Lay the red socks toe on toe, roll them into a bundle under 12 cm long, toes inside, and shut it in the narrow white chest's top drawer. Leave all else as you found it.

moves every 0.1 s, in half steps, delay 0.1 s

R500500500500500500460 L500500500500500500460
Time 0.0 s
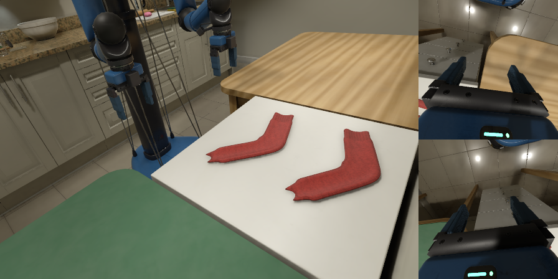C535 R433582417500600500563500578094e396548483 L505582481500600500563500578094e472544550

R507496507498496499460 L503496502498506499460
R518492516496488500460 L509492508495518497460
R536486532492474502500 L520486517492534495500
R558480553486460503460 L531478526488552493460
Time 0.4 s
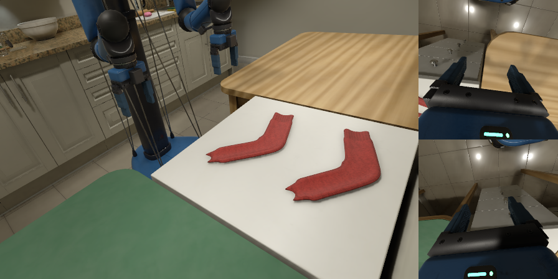C535 R437580420500600497554503584070e396548485 L507580482502600496573501568077e471545553

R574474570483448501464 L537474531486564489460
R583472578483440501500 L539472532488568485471
R588470582481438500500 L539470532490570482500
R591470584482440498500 L539470532492570479500
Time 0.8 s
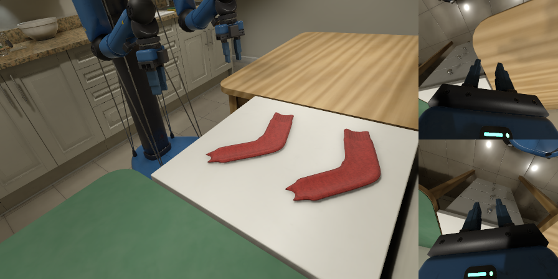C535 R453575435502599485520515597034e394549489 L514575488507599486595498530034e470546558

R592470582484440499500 L539472532493568477500
R592470582484442499500 L538472533497568475500
R591470584483446497500 L539472532499568471500
R593470585483448497500 L540472535502568471500
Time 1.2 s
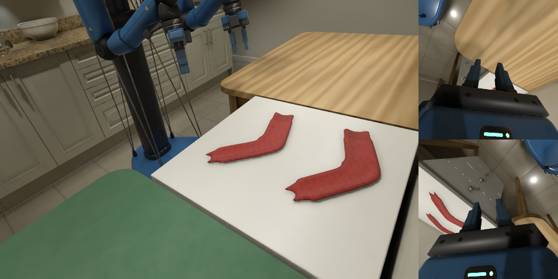C535 R475567455513595473472530591034e399548490 L524568496515596475593478472034e468548565

R589470580485452498500 L540472535503564469500
R582472576487458499500 L539472532506562468500
R564478559489468498500 L531476526507552474500
R542486538494480498500 L522482518505536482500
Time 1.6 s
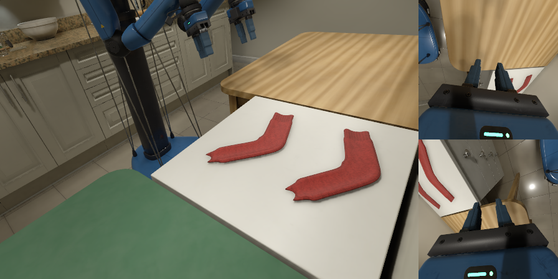C535 R493562472523592468446539575034e409547492 L532562503523592469565462434034e468548568

R522492518497490498500 L511492509502520489500
R507496507 L503496502
R502500501500500500500 L500498500501500498500
hold
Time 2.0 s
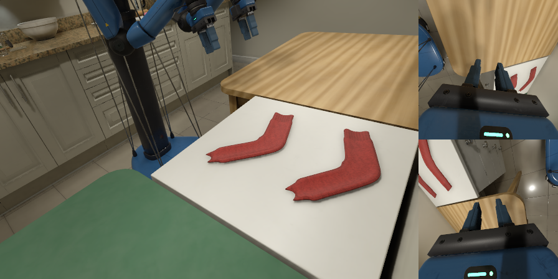C535 R495561474525591468443541571034e411547492 L534561505525591468557459428034e467548569

hold
B501497500
B505489499
B510477499
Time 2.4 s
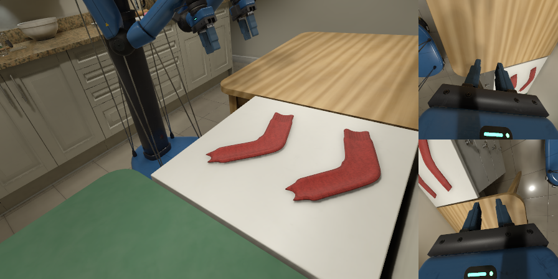C535 R495561473525591467443541571034e411547490 L534561503525591468557459429034e467548567

B514465498
B518456497
B521449496
B523445497
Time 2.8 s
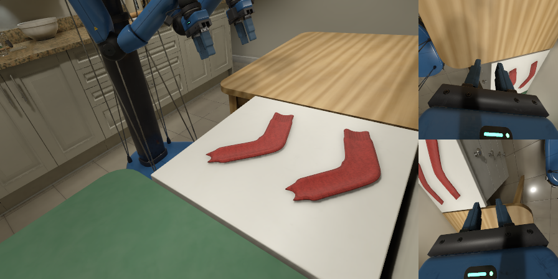C535 R489561452525591468444541572034e404547471 L527561482525591468556459428034e461548547

B524443497
B524443497
B523445496
L500500500 B521449496
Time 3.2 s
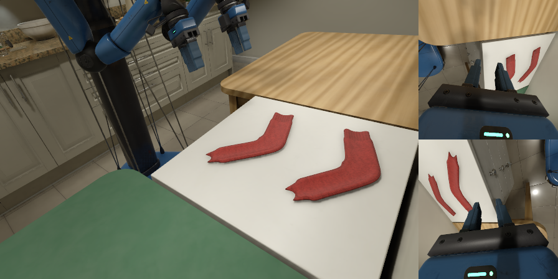C535 R480561425524591467445541573034e396547445 L519561455525591468555459427034e454548520

B518455497
B515464498
B511474499
B506485499
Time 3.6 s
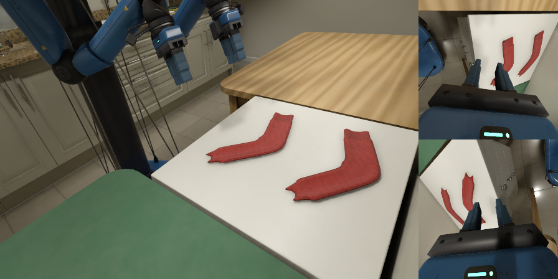C535 R473561406524591468445541573034e390547427 L512561436525591468555460427034e448548502

B503495499
B505500500
B511500500
B518498500
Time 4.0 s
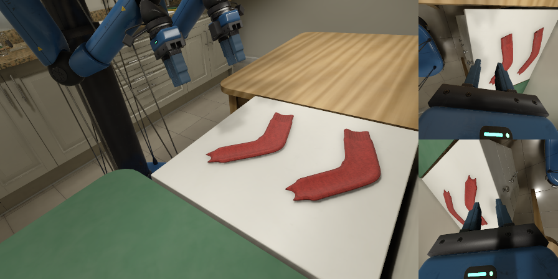C535 R474560405524591467445541573034e391547425 L514560435525591467555459427034e449548500

B525496500
B531495500
B534495500
B535496500
